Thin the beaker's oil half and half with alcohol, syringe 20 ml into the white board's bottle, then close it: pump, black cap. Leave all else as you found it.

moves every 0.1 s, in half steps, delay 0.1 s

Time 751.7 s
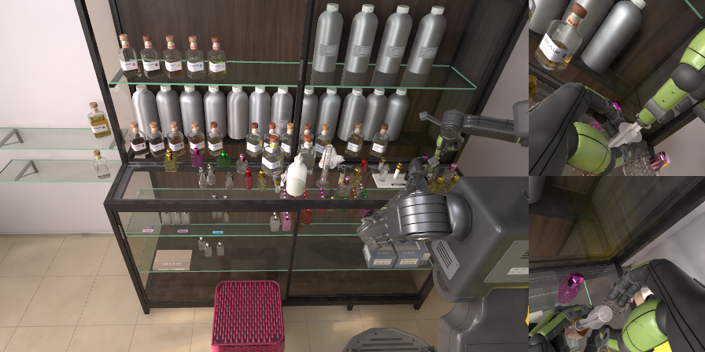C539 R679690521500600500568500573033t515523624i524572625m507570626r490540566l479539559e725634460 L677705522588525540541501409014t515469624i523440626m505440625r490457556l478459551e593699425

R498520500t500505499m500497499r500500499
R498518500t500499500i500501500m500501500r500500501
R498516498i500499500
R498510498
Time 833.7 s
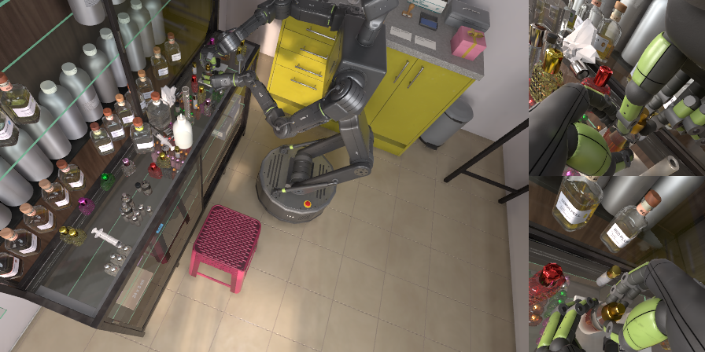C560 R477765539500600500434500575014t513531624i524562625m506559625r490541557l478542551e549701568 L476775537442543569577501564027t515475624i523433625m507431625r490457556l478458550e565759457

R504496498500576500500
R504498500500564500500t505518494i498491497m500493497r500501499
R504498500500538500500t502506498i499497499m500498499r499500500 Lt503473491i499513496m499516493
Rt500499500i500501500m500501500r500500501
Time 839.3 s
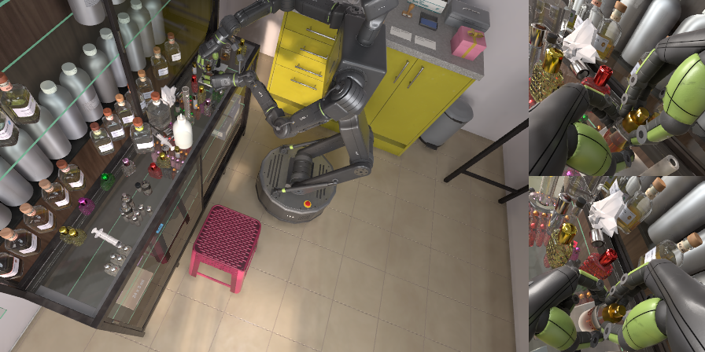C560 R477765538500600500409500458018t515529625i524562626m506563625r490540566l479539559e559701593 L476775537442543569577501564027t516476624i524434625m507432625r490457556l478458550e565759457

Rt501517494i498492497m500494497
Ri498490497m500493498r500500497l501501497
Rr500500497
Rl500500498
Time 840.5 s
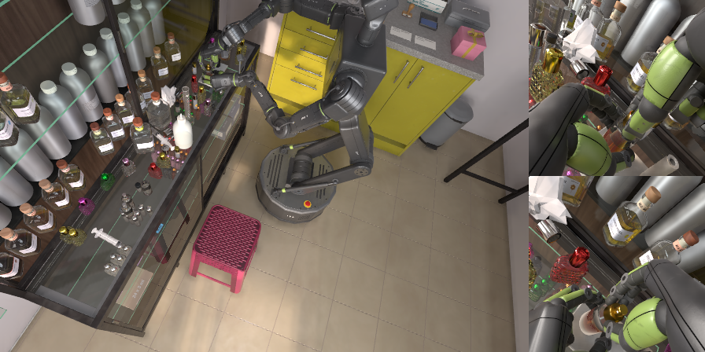C560 R477765538500600500408500540015t513531624i524561625m506562625r490541557l478542551e553701582 L476775537442543569577501564027t516476624i524434625m507432625r490457556l478458550e565759457

R504498498500594500500t505523492
R504498498500590500500r500501499
R504500498499586498500
R504498498499576498500
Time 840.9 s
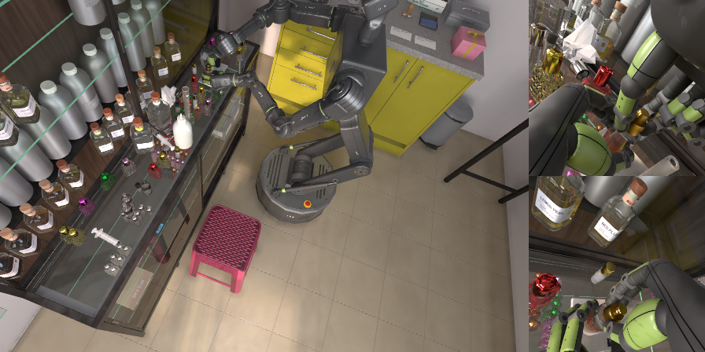C560 R477765538499600500447500585015t514531624i524561626m507562625r490542556l478542551e548704562 L476775537442543569577501564027t515476624i524434625m507432625r490457556l478458550e565759457

R506498499500564500500t504518494i499491497m499492497
R506500499500536500500t501506499i499497499m500497499
Rt500499500i500501500m500501500
R503500501500500500500t500497500i499503500m500504500
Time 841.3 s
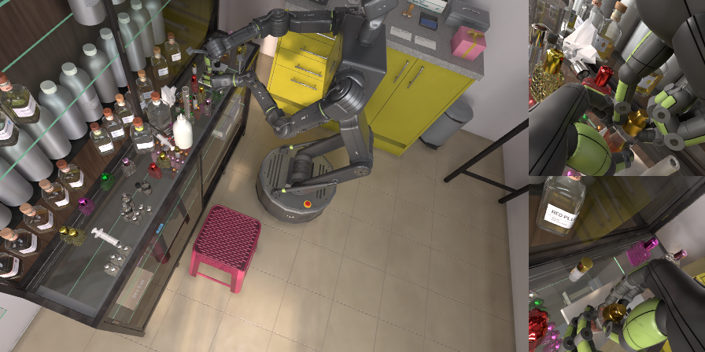C560 R477765538500600500483500598017t514530624i524561626m506562625r490543556l478542551e548705550 L476775537442543569577501564027t515476624i524434625m507432625r490457556l478458550e565759457

R501500502500494500500t500495500i500505500m500506501
R500500500500474500500e502494537
R501498502500448500500t500498500m500504501
R502498504500430500500
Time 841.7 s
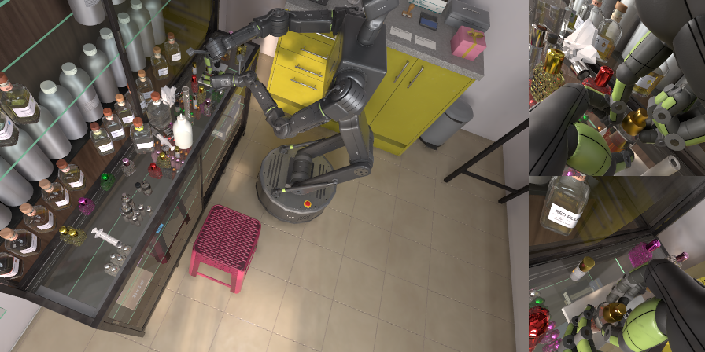C560 R477766538500600500469500595026t514526624i524566626m506567625r490543556l478542551e548704558 L476775537442543569577501564027t516476624i524434625m507432625r490457556l478458550e565759457

R501498502500420500500i500501500r500498502l500499502
R500496500500414500500t501500500r500499504l500499503e520484590
R502496499500408500500r500497505l501498506
R502496499500406500500r500499506l500500504
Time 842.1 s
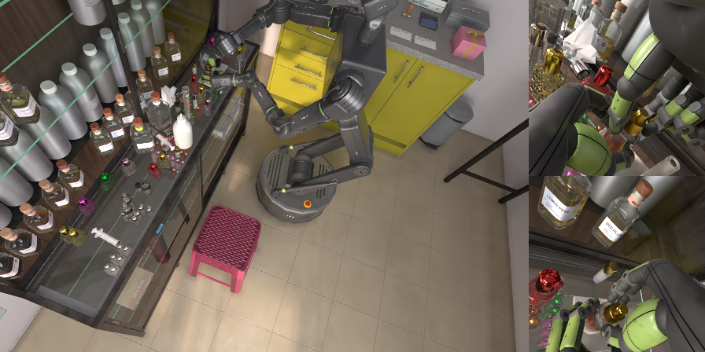C560 R477766538500600500420500560027t514526624i524567626m506568625r490541559l478541553e552701578 L476775537442543569577501564027t516476624i524434625m507432625r490457556l478458550e565759457

R502498499500406500500l500500502e528492569
R501496502498410501500r500501503l500500502
R501496502498416501500t500505500i500494500m500495500r500500503l501499504
R500496500498426501500
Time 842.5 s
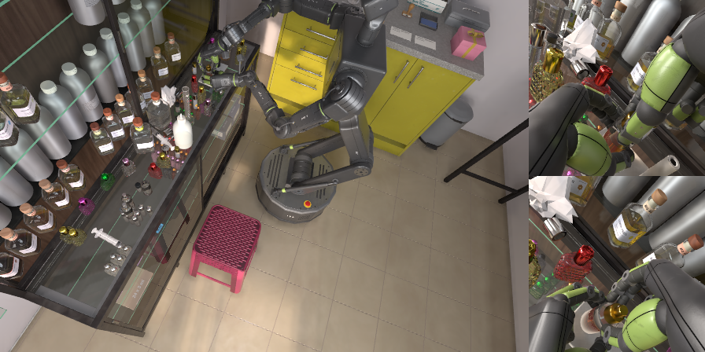C560 R477766538500600500401501487026t515526624i524567626m506567625r490540564l478540558e557700591 L476775537442543569577501564027t516476624i524434625m507432625r490457556l478458550e565759457

R499498498500438500500t500505500i500494500m500495500
R500498500501464502500t501500500i500493500m500500499e501500502
Ri500493500m500501500 Lt502471491i499511497m499514495
R502498499500498500500t499507498i499496498m500497499l500500499
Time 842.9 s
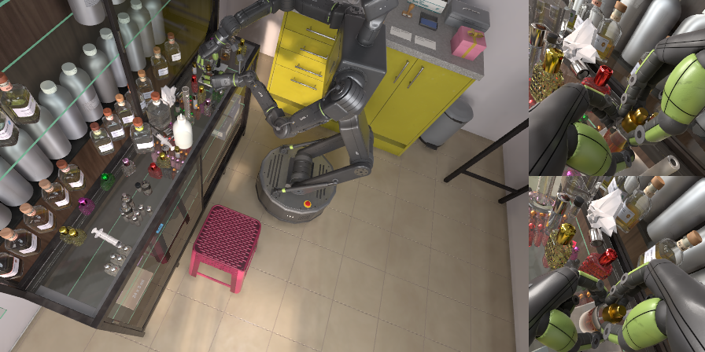C560 R477766538500600500409500459020t516527625i524561627m506564625r490540566l479539560e558700592 L476775537442543569577501564027t516476624i524434625m507432624r490457556l478458550e565759457

Rt500516496i498494497m500493498r500500498l500500497
Rt500523493i498491496m499490497r500500497
R504498498500502500500t500519494i498491497m499492497l501500497
Ri498489496r500500497l501501498
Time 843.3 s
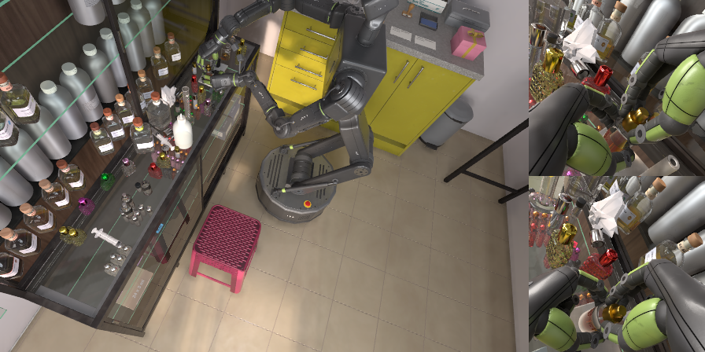C560 R477766538500600500409500459016t516530624i524561626m506562624r490540564l479539557e558700592 L476775537442543569577501564027t516476624i524434625m506432625r490457556l478458550e565759457

R502500499t501518494r500500497l501501498
Ri498488496l500500498
Rt501520493m500493497r500500497l500500498
R502500499502502499500t502523492i498486495m500491497l500500498
